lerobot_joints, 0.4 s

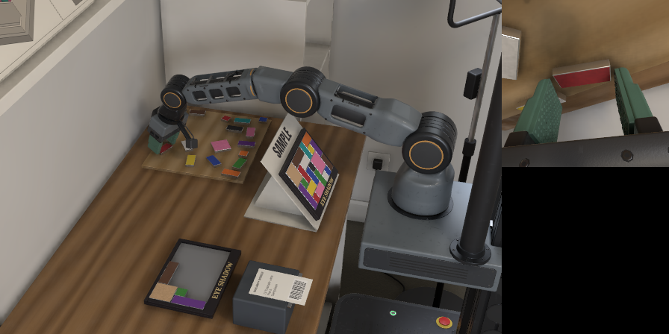R joints 5 70 37 -7 53 20, 757 -85 33, 33 -13 -93, 38 92 1, 52. Torso joints 415. Base. Camera 110 1479 1111, 20 -80 -57, -97 -25 1
{"j1.pos": 5.4, "j2.pos": 69.8, "j3.pos": 37.4, "j4.pos": -7.1, "j5.pos": 52.9, "j6.pos": 20.3, "grip.pos": 56, "t1.pos": 414.6, "forward.pos": 0.0, "left.pos": 0.0, "turn_left.pos": 0.0}

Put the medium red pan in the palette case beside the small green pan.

{"j1.pos": 5.4, "j2.pos": 70.0, "j3.pos": 37.7, "j4.pos": -7.2, "j5.pos": 52.4, "j6.pos": 20.4, "grip.pos": 13, "t1.pos": 414.6, "forward.pos": 0.0, "left.pos": 0.0, "turn_left.pos": 0.0}
